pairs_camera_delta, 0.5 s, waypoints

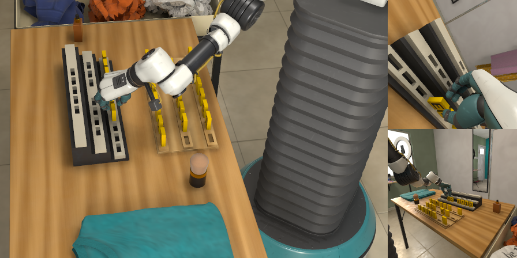R -225 -71 1803, -16 34 93, -97 13 -22, 20, tips 15 29 125, 23 64 125, 7 64 125, -10 40 61, -22 40 55. Base. Camera 1322, 6 -70 -71

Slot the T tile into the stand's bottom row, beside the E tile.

position x=+39 y=-16 z=+4 rotation rx=-0.6 ry=-17.7 rz=-19.8 grip=+1 thumb thumb_x=+0 thumb_y=+0 thumb_z=+0 index index_x=+0 index_y=+0 index_z=+0 middle middle_x=+0 middle_y=+0 middle_z=+0 ring ring_x=+0 ring_y=+0 ring_z=+4 little little_x=+1 little_y=-1 little_z=+4 | base forward=+0 left=+0 turn_left=+0.0
